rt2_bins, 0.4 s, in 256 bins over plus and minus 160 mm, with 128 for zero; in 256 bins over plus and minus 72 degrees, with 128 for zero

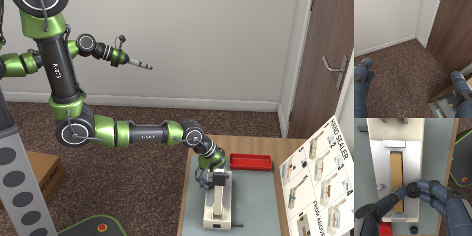R 441 -365 88, -2 0 -100, -83 55 1, 17, tips 0 -19 144, 12 15 146, -12 17 146. L 471 205 301, 78 26 -57, 31 -95 0, 126, tips 0 75 145, 12 -74 147, -12 -74 147. Base. Camera -89 -1039 1010, 41 69 -60, 84 -54 -3

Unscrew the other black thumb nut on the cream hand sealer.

0 128 128 128 128 128 129 249 128 128 128 128 128 128 128 128 128 128 128 128 128 128 128 0 128 128 128 128 128 128 128 128 128 128 128 128
